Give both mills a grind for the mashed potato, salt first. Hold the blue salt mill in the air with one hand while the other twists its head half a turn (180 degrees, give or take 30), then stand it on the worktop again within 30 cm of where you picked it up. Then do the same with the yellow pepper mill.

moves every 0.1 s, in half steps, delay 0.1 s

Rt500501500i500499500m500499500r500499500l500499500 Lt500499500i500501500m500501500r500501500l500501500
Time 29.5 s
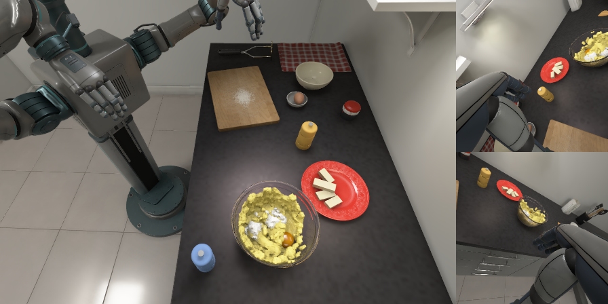C555 R417604363499600500586501448093t515490622i521603619m504605623r487605619l472601598e340580312 L500584409499600500415500553093t515510622i521397619m504395623r487394619l472398598e481600481

R505504491502508499500t500512500i500490503m500488500r500488500l500492504 L499502494501508497500t500488500i500511503m500512500r500512500l500508504
R510512480504522498500t500512502i500495502m500497501r500494500l500496502 L498504486501522493500r500512500
R521526459506540495500t500504500m500496500 L496510469504542485500t500489500i500508502m500511500r500511500
R531538439509556491500t500503500i500497501m500496500r500497499l500497502 L495514456506562480500i500506502r500503500l500505502e511522486
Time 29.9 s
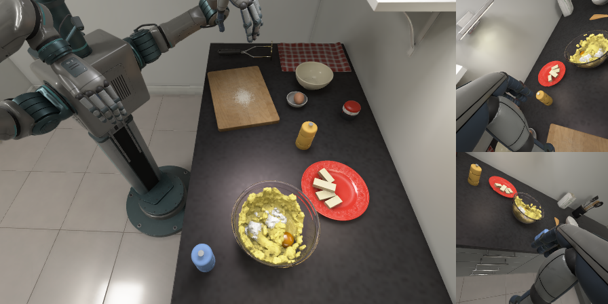C555 R419606360500600502579501439083t515500623i521597621m504599624r487598620l472596601e340580312 L500585407503600501422502562079t515500622i521406622m504406623r488406620l472405602e481602480

R537546423510566489500t500500499i500496501m500497499r500496500 L494516443510578478500t500496500m500504500r500504500e511520482
R539550418510568484500t500502499i500496501m500497499r500496500l501500500 L491514438513584476500i500505501m500501500e510512480
R540552415510564480500t500508500i500495501m500498500l501499500 L489516434515588475500t500490500i500507501m500502500e508502479
R539552413510558478500t501524499i499487502m500493500 L489514434515588475500t500498500i500502500e507496472
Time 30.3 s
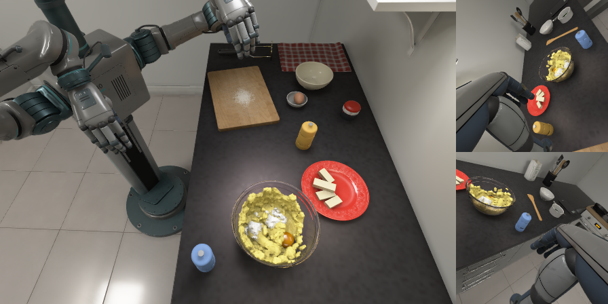C555 R427616344513599508542502409078t515501622i521593622m504595623r488594619l472595602e342582310 L499588395522598502470505595069t515495622i521412623m504410623r488410620l472409603e484605476

R537550414507552477500t500507500i500496501m500497500 L489514433517588479500t500491500i500504501m500504500
R537550414506546475500t500493499i500504499m500501500l500499501 L490514430519588480500t500504500i500496500m500501500l501503501
R537552414504540471500m500502500l500498501 L490516430519586480500m500499500
R538552416503536468500l500499501 L489518428519586480500
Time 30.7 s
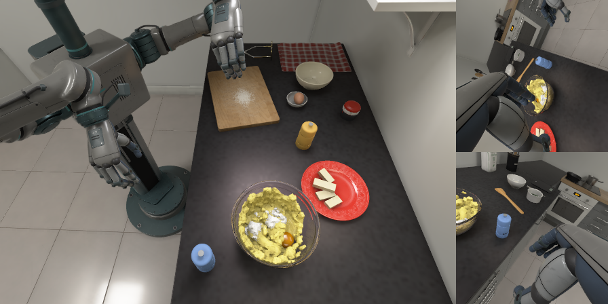C555 R437627325532595506507504400068t515508622i521590623m504593623r488594619l472593603e344589306 L497591380536593495535491593062t515490622i521414623m504412623r488410620l472411604e486603466

R538554416501532464500t500496500l500501500 L490518425520588477500m500499500
R538556416499528461500 L491520425520588477500
R539556418496522458500 L493522424518586476500
R541558422492518453500 L497526422516588477500
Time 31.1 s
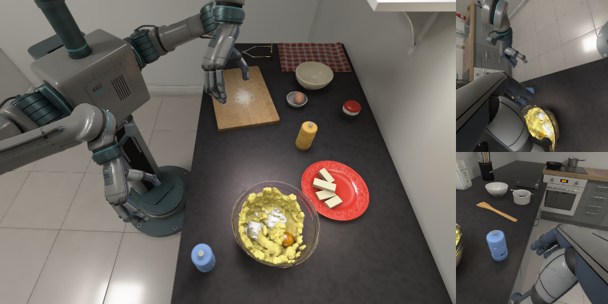C555 R447638307557582497485507401076t515502622i521593622m504593623r488594619l472593603e343599302 L496595363543588482582470549068t515494622i521411623m504411623r488410620l473412604e485596449

R542560425488512450500e490562487 L499530421513588476500
R543564427484508446500 L502536420509588472500
R540562433481504445500 L507538424504580471500
R536556448480500448500 L507536435500568476500
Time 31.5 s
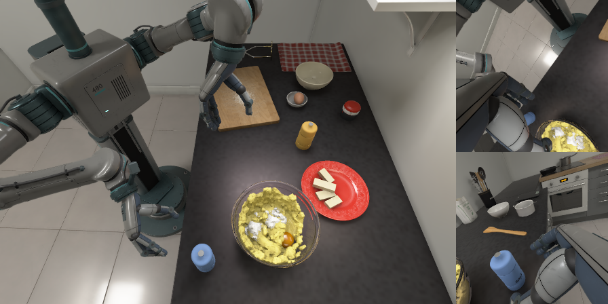C555 R457650291582555485479505402076t515502622i521593622m504593623r487594619l472593603e342611299 L496602345541583462587452489068t515494622i521411623m504411623r488410620l473412604e478588430

R530548464482498456500 L509532452497554479500
R521534479487498467500 L508524470495536485500
R513520490491498480500 L506512484496520491500
L501504493
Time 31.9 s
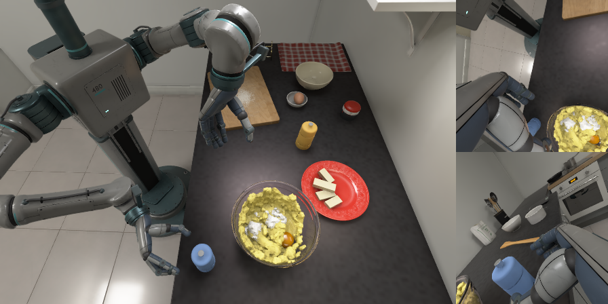C555 R464658284594527482481501402076t515502622i521593622m504593623r487594619l472593603e345618298 L497608335535577447571441462068t515494622i521411623m504411623r488410620l473412604e473588421

hold
hold
R502500499
R514508496
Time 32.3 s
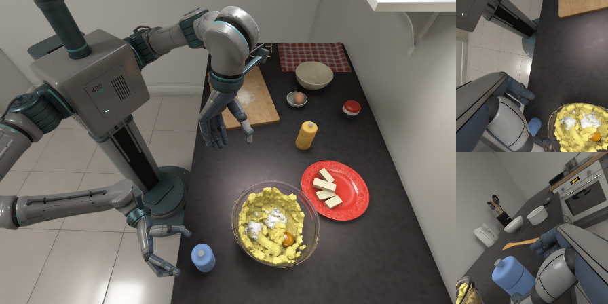C555 R464658283595526482481500402076t515502622i521593622m504593623r487594619l472593603e346619298 L497608334535577446570440461068t515494622i521411623m504411623r488410620l473412604e473589421

R526518494t500505500i500495501m500495500r500495500l500496502
R537526494
R542528491i500495501m500495500r500495500l500496502
R540526490t500503500i500495500m500495500r500495500l500496501
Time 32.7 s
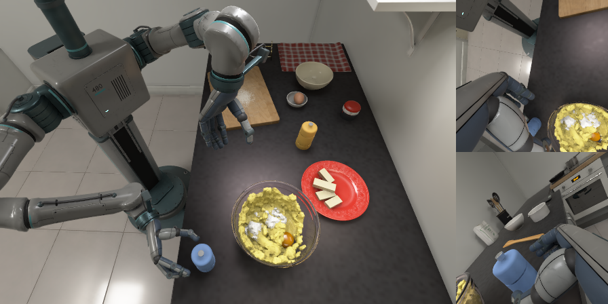C555 R470663282595526482481500402068t515506622i521589623m504589623r488590619l472590604e352620297 L497608334535577446570440461068t515494622i521411623m504411623r488410620l473412604e473589421

R530520493t500503500m500495500r500495500l500496501
R521514497i500497500m500495500r500495500l500497501
R513510499t500503500i500495500m500495500r500495500l500501500
R506504499t500503500i500494500m500495500r500495500l500500501
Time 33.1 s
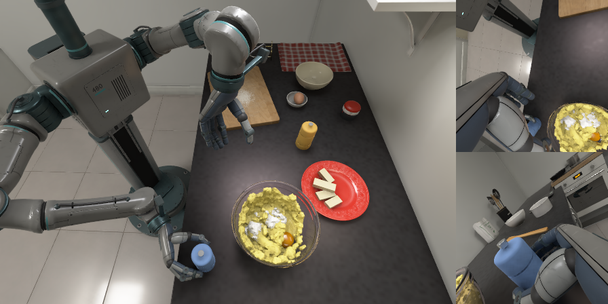C555 R476667281595526481481500402060t515509622i521584623m504583623r488584619l472586605e360621297 L497608334535577446570440461068t515494622i521411623m504411623r488410620l473412604e473589421

Rt500504500m500495500r500495500l500497501
Rt500504500i500495500m500495500r500495500l500496501
Rt500504500i500495500m500495500r500495500l500496501
R500500500t500499500i500495500m500500499r500495500l500496501
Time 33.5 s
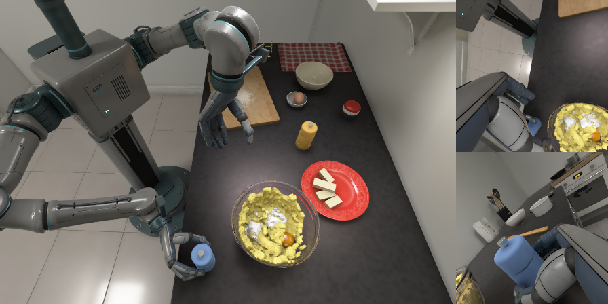C555 R477667281595526481481500402051t515512622i521578623m504578623r488578620l472583606e361621297 L497608334535577446570440461068t515494622i521411623m504411623r488410620l473412604e473589421

Rt501516498i500493500m500496499r500495500l500492502
Rt502533491i500486498m500492498r500496499
Rt504546483i499479495m500488497r500494499
Rt503543484i499478495m500488497
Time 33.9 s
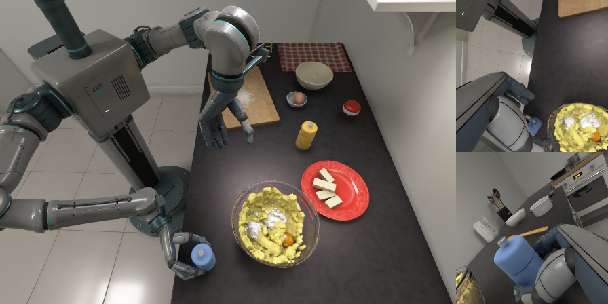C555 R477667281595526481481500402047t516514622i521576623m504577623r487576620l472575608e362621297 L497608334535577446570440461068t515494622i521411623m504411623r488410620l473412604e473589421

Rt503543483i499474494m500484496l500496500
Rm501484496r501493499
hold
R499500498
R499490498
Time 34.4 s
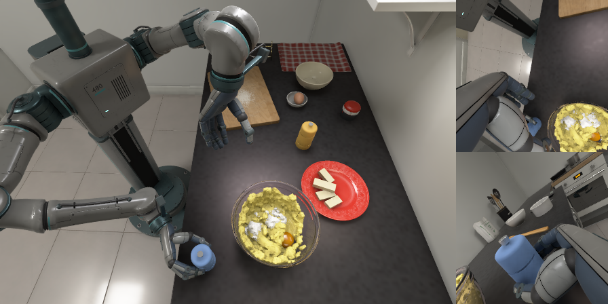C555 R477667281595526481481500402046t517516622i520576623m504577623r487576620l472571608e362621297 L497608334535577446570440461068t515494622i521411623m504411623r488410620l473412604e473589421

R500474500
R504450505497500499500
R506434508494498496500t501543482e487486500
R513420518486494493500
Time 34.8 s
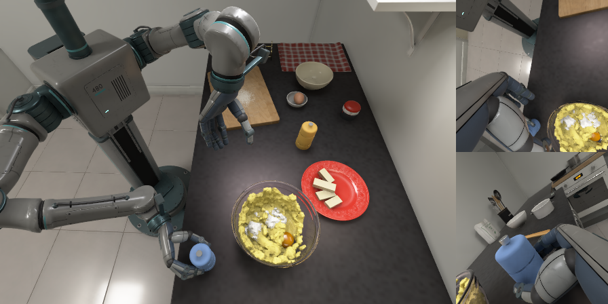C555 R477662281595526481481499402046t517516622i520576623m504577623r487576620l472571608e360619297 L497608334535577446570440461068t515494622i521411623m504411623r488410620l473412604e473589421

R518418525478490490500
R527426534472488487500
R531442538469488486500
R535454543468486484500t500543483
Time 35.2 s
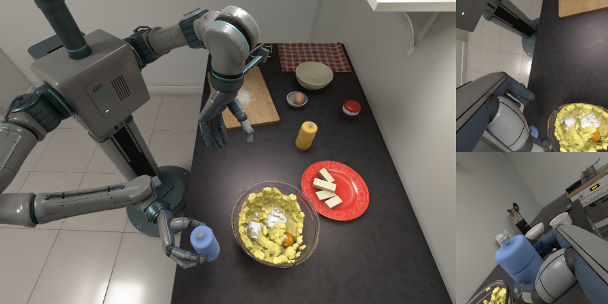C555 R481645286597516484487486402046t517516622i520576623m504577623r487576620l472571608e360616298 L497608334535577446570440461068t515494622i521411623m504411623r488410620l473412604e473589421

R539462546469486486500
R546470556469488486500e549508506
R551474562469488486500
R557480571470488487500
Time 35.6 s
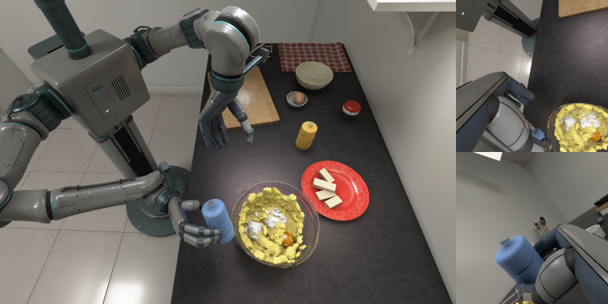C555 R489635297600502492493464407046t515515622i520576623m504577623r487577620l472571608e369616299 L497608334535577446570440461068t515494622i521411623m504411623r488410620l473412604e473589421

R560484572474488488500
R556486569480490490500
R547490558486494493500
R532494540491498495500
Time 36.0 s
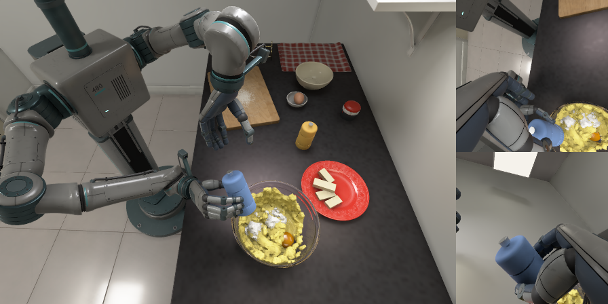C555 R502631313600492501497447415046t515515622i520576623m504577623r487577620l472571608e384617303 L498608334535577446570440461068t515494622i521411623m504411623r488410620l473412604e473589421

R519496526
R509498514
R502500504500498500500
Re494506496
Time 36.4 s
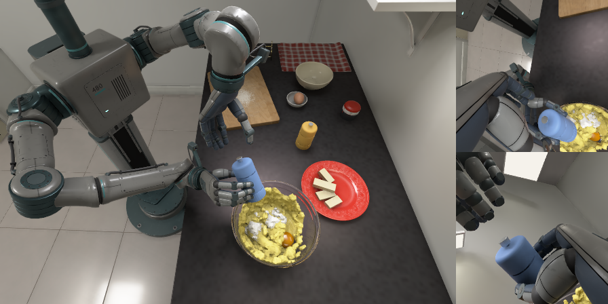C555 R507631319599490502496444417046t515515622i520576623m504577623r487577620l472571608e390617306 L498608334535577446570440461068t515494622i521411623m504411623r488410620l473412604e473589421

hold
hold
L504512494
L508526485
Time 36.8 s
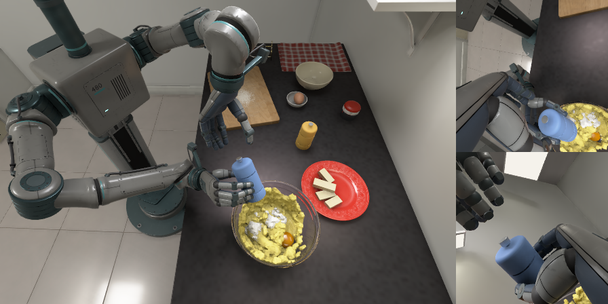C555 R506631319599490503497444417046t515515622i520576623m504577623r487577620l472571608e390618306 L497608334535577446570440461068t515494622i521411623m504411623r488410620l473412604e474588421

L512542474
L515550466t500494500i500505500m500505500r500504500l500498500
L514546469
L513536476m500505500r500504500l499500500
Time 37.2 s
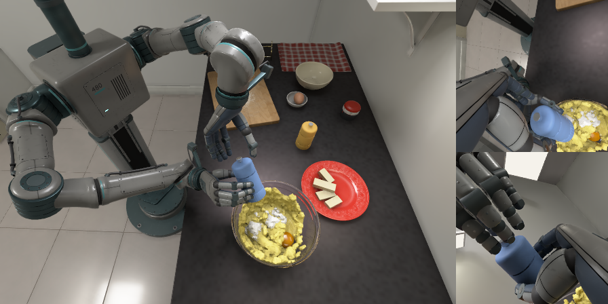C555 R506631319599490503497444417046t515515622i520576623m504577623r487577620l472571608e390618306 L500616329535577446570441461066t515493622i521412623m504412623r488411620l473412604e473592417

L508526485i500505500m500505500r500504500l500503501
L507514490i500506500m500505500r500504500
L503506497t500499500i500506500m500505500r500505500l500501500
L500502500502500499500t500504500i500501500m500505500r500505500l500502501
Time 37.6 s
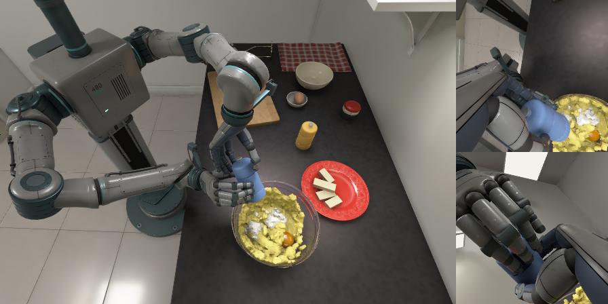C555 R506631319599490503497444417046t515515622i520576623m504577623r487577620l472571608e390618306 L502622325535577446570440461054t515488622i521419623m504418623r488417620l472413605e472595413

Lt500504500m500505500r500505500
Lt500497500i500502500m500501500r500507500l500504501
Lt501481497i500510499m500505498l500510502
Lt502466492i499518498m500509498
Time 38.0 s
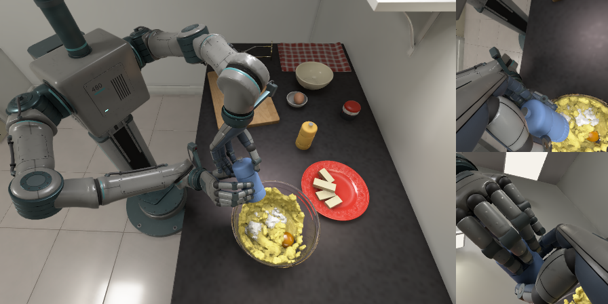C555 R506631319599490503497444417046t515515622i520576623m504577623r487577620l472571608e390618306 L502623325535577447570441461054t515490622i521421623m504422623r488423620l472415606e471595412

Lt504460486i499524496m500513497
hold
L500500500501502497500t504462485i499528494m501517496r500503500l500504501
L499500498510522484500
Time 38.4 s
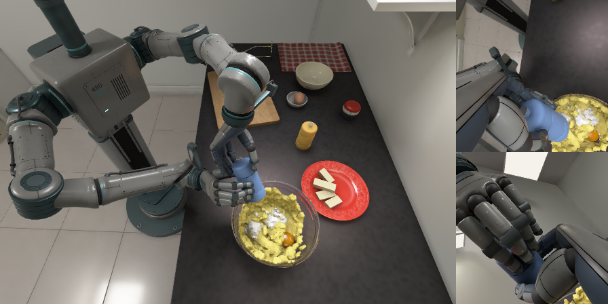C555 R506631319599490503497444417046t515515622i520576623m504577623r487577620l472571608e390618306 L503623325535577447570441461045t515481622i521422623m503421623r488426620l472424607e471595412

L499498498521544468500
L497496499527558459500
L497498499530564455500
L500498500532570450500
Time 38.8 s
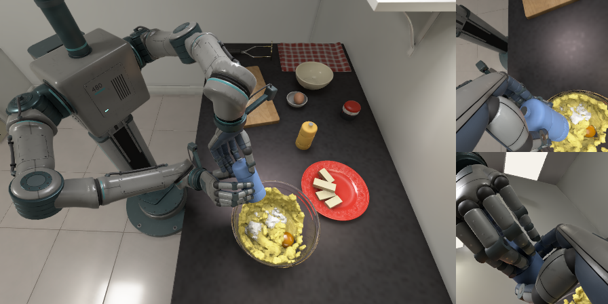C555 R506631319599490503497444417046t514515622i520576623m504577623r487577620l472571608e390618306 L502623325535577447543436436045t516481622i521422623m504422623r488429620l472428608e466592409

L500498500533574447500
L500498500536578444500e502476523
L499496498537580443500
L499496498537582443500
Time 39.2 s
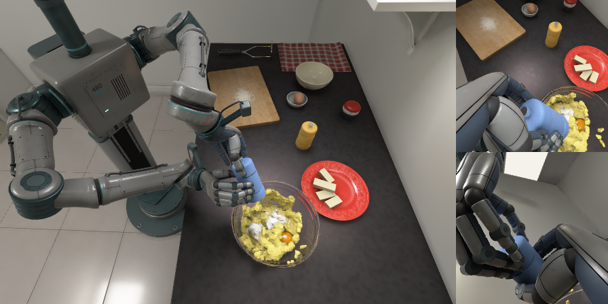C555 R506631319599490503497444417046t514515622i520576623m504577623r487577620l472571608e390619306 L503623325535577447477452415045t516482622i521422623m504422623r488429620l472428608e465586411

Rt503543483i501475495 L497496499537582443500
L497500499537582441500
L497500499536580444500
R501500502 L497500499535578446500
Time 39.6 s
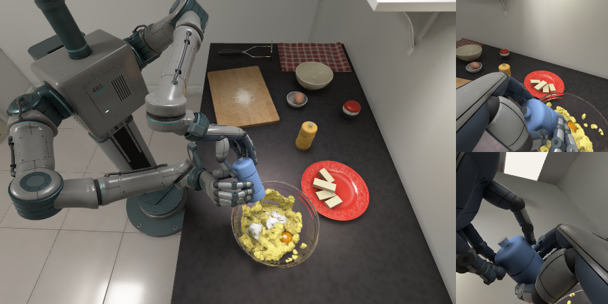C555 R506630319599490503497444417046t515516622i522576623m504577623r487577620l472571608e389619306 L502622324536577447418498443045t515482622i521422623m503422623r488429620l472428608e468580422

L497500499535576446500
L496500502532572450500e527500563
L496500502529568453500t503462485
L498502501526562457500
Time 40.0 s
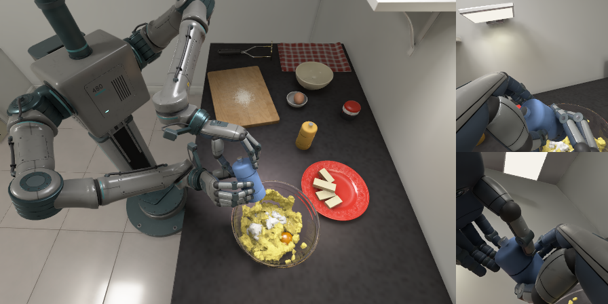C555 R506630319599490503497444417046t515515622i522576623m504577623r488577620l472571608e389619306 L502623325536577447409542500045t515482622i521422623m503422623r488429620l472428608e472578435

L498502501523552463500t502471491i500521497m501513497
L497500499514532478500t501489498i500507499m500504499
L499500498506512493500t501501500i500499500m500499500r500499500l500499500
L499500498t501503500i499496500m500497500r500496500l500497500
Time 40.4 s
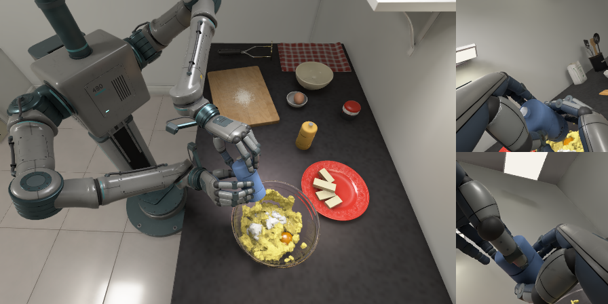C555 R507631319599490503497444417046t515515622i522576623m504577623r488577620l472571608e389619306 L502623325536577447431560540046t514483622i522422623m504422623r488429620l472428608e476579445

Lt501504499i500495500m500495500r500494500l500494499
Rt503543482r500493499 Lt501514499i500486499m500486499r500482500l500489498
Lt500511500i500491500m500490500l500486497
Lt500506500i500496500m501496500
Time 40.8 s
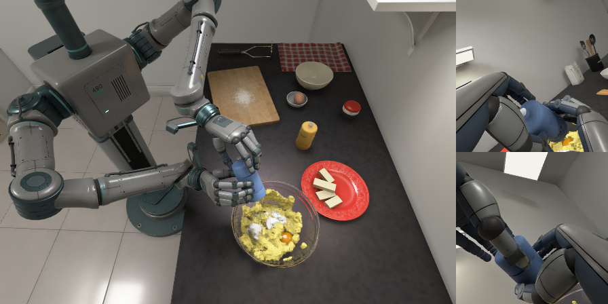C555 R507631319599490503497444417046t515515622i522576623m504577623r488577620l472571608e389619306 L502623325536577447432560541059t515489622i521415623m503415623r488421620l472421607e476579445

Ll500494498
Lt500498500
hold
Ll500499500
